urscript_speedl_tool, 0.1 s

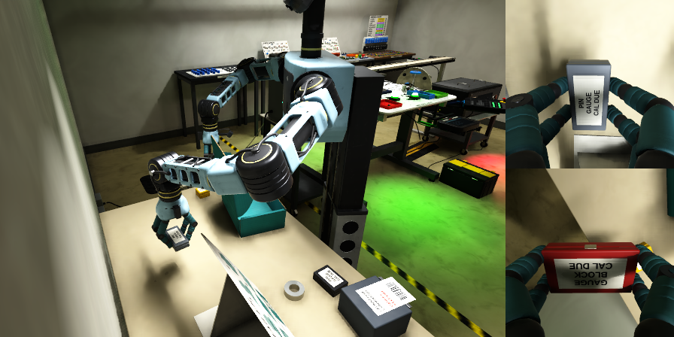R -174 576 1212, 0 100 0, 3 0 -100, 88, tips 19 -51 131, 19 53 132, -19 53 132, -19 -51 132. L -220 579 709, 0 100 0, 83 0 55, 35, tips 19 24 130, 19 -27 131, -19 -26 131, -19 25 130. Base. Camera 689, 0 46 89, 100 1 0

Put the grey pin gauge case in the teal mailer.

speedl(in_tool([0.000, 0.003, -0.004, 0.00, 0.00, 0.00]), a=5) # right
rq_move(88) # right
set_thumb([0.000, 0.000, 0.000]) # right
set_index([0.000, 0.000, 0.000]) # right
set_middle([0.000, 0.000, 0.000]) # right
set_ring([0.000, 0.000, 0.000]) # right
speedl(in_tool([0.000, 0.000, 0.000, 0.00, 0.00, 0.00]), a=5) # left
rq_move(209) # left
set_thumb([0.000, 0.000, 0.000]) # left
set_index([0.000, 0.000, 0.000]) # left
set_middle([0.000, 0.000, 0.000]) # left
set_ring([0.000, 0.000, 0.000]) # left
set_base([-0.141, -0.067, 0.25])
